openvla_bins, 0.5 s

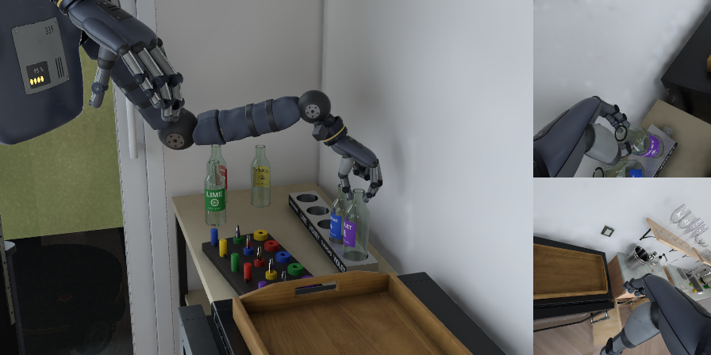R -168 -95 943, 0 93 36, 93 13 -33, 96, tips 15 -12 123, 21 106 124, 4 106 125, -13 107 122, -28 104 102. L 204 39 1640, 0 93 36, -99 -5 11, 20, tips 15 -29 124, 24 -63 125, 6 -64 125, -10 -42 56, -22 -42 51. Base. Camera 819, 0 -93 -36

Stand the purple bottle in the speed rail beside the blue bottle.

128 128 128 128 128 128 255 128 128 128 128 128 128 128 128 128 128 128 128 128 128 128 128 137 131 128 128 128 13 128 128 128 128 128 128 128 128 128 128 128 128 128 128 128 128 128 128
